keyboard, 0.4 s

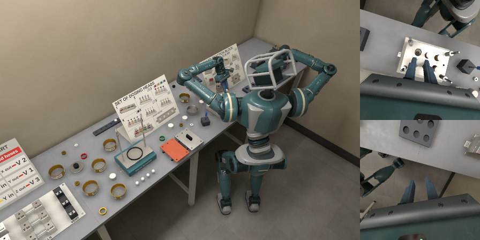R 699 1089 1539, 1 100 0, 33 0 94, 27. L 326 1123 1431, 33 89 -32, -70 0 -72, 19. Base. Camera 2094, 0 71 71, 100 0 0

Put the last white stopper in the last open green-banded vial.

L> d22 f14 s14 e3 x7
